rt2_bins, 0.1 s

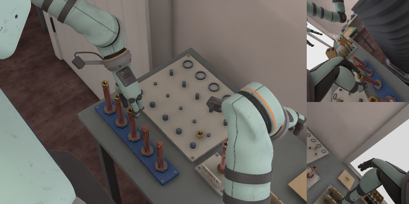R 448 -130 269, 0 0 -100, 100 0 0, 81, tips 13 -10 103, 18 89 104, 3 90 105. L 348 202 117, 0 1 -100, -1 100 1, 16, tips 13 -19 104, 13 -60 105, 6 -36 63. Base. Camera 2 -404 998, 35 52 -78, 80 -60 -4

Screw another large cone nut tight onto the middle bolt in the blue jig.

0 128 128 128 128 128 128 0 128 128 128 128 128 128 128 128 128 128 128 128 128 128 154 205 128 128 128 128 128 128 128 128 128 128 128 128
